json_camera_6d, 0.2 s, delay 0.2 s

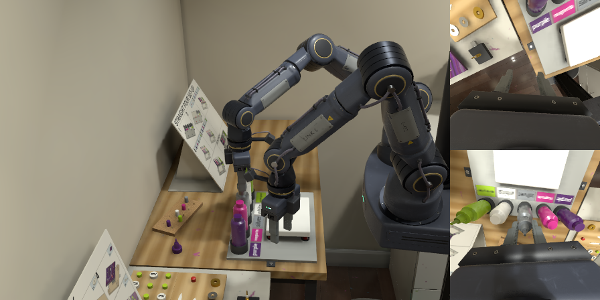R 49 99 1500, 6 88 47, 7 47 -88, 28. L 143 208 1298, 5 88 47, 60 -41 69, 52. Base. Camera 951, -6 -88 -48
{"right": {"position": [0.049, 0.099, 1.500], "rotation": [0.996, -0.083, 0.031, 0.067, 0.470, -0.880], "gripper": 0.028}, "left": {"position": [0.143, 0.208, 1.298], "rotation": [-0.799, -0.247, 0.548, 0.599, -0.408, 0.689], "gripper": 0.052}, "base": [0.000, 0.000, 0.000]}

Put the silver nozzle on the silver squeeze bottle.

{"right": {"position": [0.051, 0.115, 1.508], "rotation": [0.953, 0.089, -0.289, -0.296, 0.470, -0.831], "gripper": 0.000}, "left": {"position": [0.144, 0.208, 1.297], "rotation": [-0.799, -0.247, 0.549, 0.599, -0.407, 0.689], "gripper": 0.052}, "base": [0.000, 0.000, 0.000]}
